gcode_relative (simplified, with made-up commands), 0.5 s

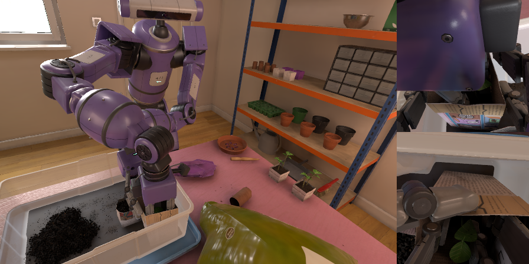R 703 -253 66, 0 1 -100, 99 -15 0, 26. L 695 -260 122, 86 9 -50, 7 -100 -6, 84. Camera 1076 -383 569, -73 47 -49, 52 85 6

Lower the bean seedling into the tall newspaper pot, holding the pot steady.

T1 G91 G1 X-0.4 Y0.0 Z21.1 A0.0 B0.0 C0.0 S26.9
T2 G91 G1 X0.0 Y0.0 Z0.0 A0.0 B0.0 C0.0 S83.0
